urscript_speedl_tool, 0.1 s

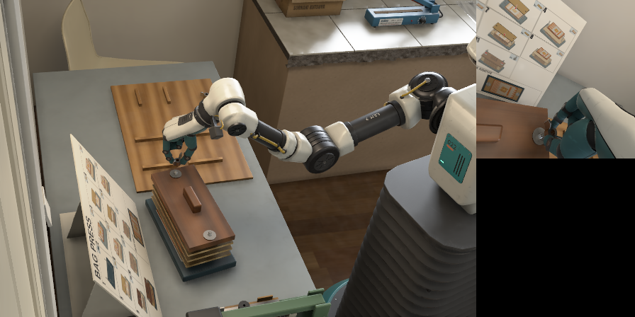R -24 1084 1181, 0 100 0, -100 0 2, 4, tips 16 33 124, 17 59 125, 7 45 63, -10 43 56, -22 42 51. Base. Camera 1251, 8 67 74, 99 -12 0

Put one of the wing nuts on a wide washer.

speedl(in_tool([0.000, 0.009, 0.050, 0.00, 0.00, 0.00]), a=5)
rq_move(255)
set_thumb([0.000, 0.000, 0.000])
set_index([0.000, 0.000, 0.000])
set_middle([0.000, 0.000, 0.000])
set_ring([0.000, 0.000, 0.000])
set_little([0.000, 0.000, 0.000])
set_base([0.000, 0.000, 0.00])
